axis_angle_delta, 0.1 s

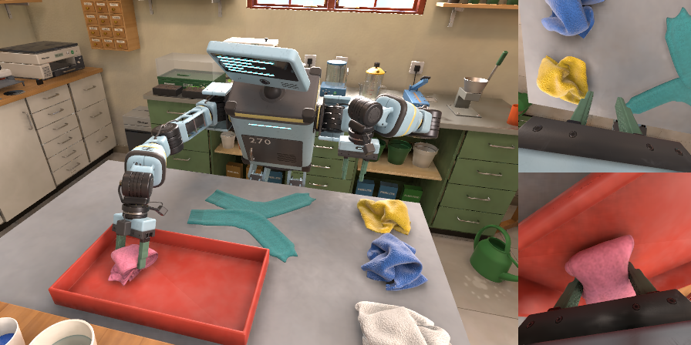R 809 -251 828, 47 1 -88, 22 97 13, 71. L 452 319 979, 0 0 -100, 0 -100 0, 41. Base. Camera 1344 219 1476, -84 -19 -50, -23 97 2

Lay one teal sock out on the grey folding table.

right position: 0.0 -0.1 0.1; rotation: 0.01 -1.00 -0.01 0.4; gripper: 8.6
